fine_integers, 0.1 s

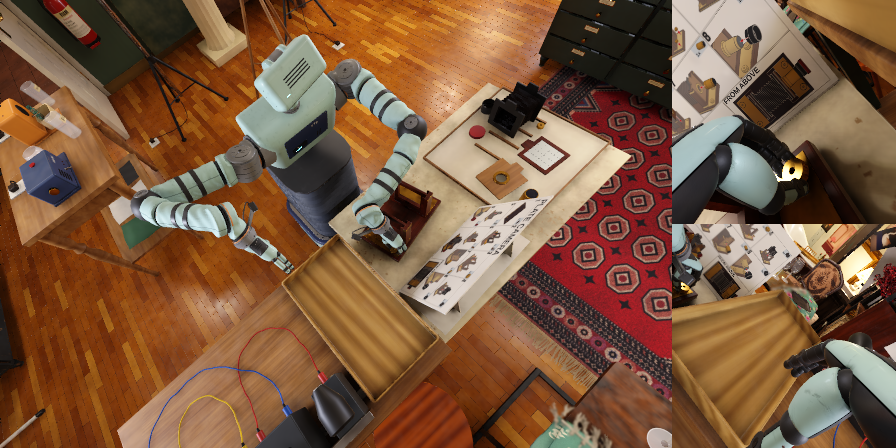R 458 -342 254, 0 0 -100, 99 17 0, 81, tips 13 -10 103, 18 89 104, 3 90 105. L 608 -37 39, 0 0 -100, -96 -27 0, 15, tips 15 -26 104, 18 -57 105, 4 -51 103. Base. Camera 872 -261 1037, -43 12 -89, 63 75 -20
45825,-34243,25366,20210,24045,12,8060,1261,-1034,10330,1781,8899,10427,340,8963,10528,60801,-3684,3932,25020,-18996,-6,1537,1536,-2616,10367,1823,-5677,10533,417,-5149,10346,0,0,0

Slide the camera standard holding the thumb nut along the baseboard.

45839,-34203,25376,20198,24037,-2,8060,1258,-1031,10331,1785,8896,10429,337,8961,10529,60822,-3710,3958,24987,-19028,-24,51,1148,-5617,8867,1720,-3776,9835,466,-4188,9822,-1,-14,2
